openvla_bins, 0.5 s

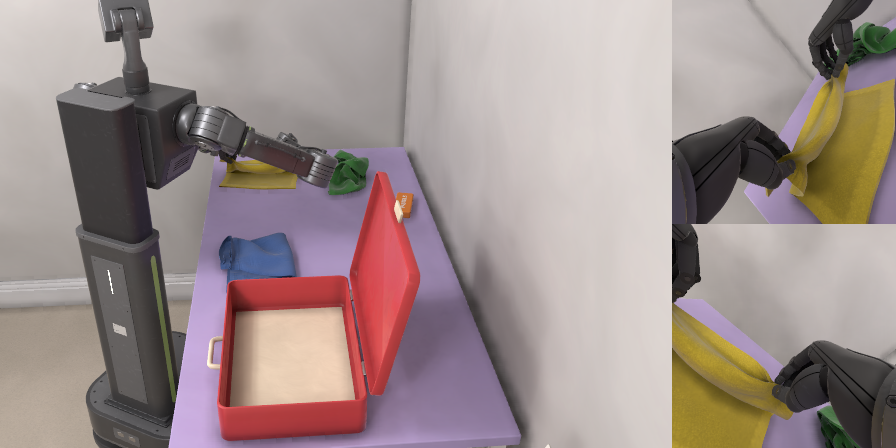R -177 -223 2375, 0 57 82, 0 -82 57, 1, tips 14 36 103, 16 50 106, 4 49 105, -10 43 102, -24 44 92. L -362 -217 2387, 20 68 71, -56 67 -48, 1, tips 15 -37 102, 17 -52 105, 4 -50 105, -11 -45 102, -24 -47 92. Base. Camera 1097, 0 -86 -51

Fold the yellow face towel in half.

131 156 126 138 126 126 0 128 128 128 128 128 128 128 128 128 128 128 128 128 128 128 124 149 131 133 130 125 0 128 128 128 128 128 128 128 128 128 128 128 128 128 128 128 128 128 128
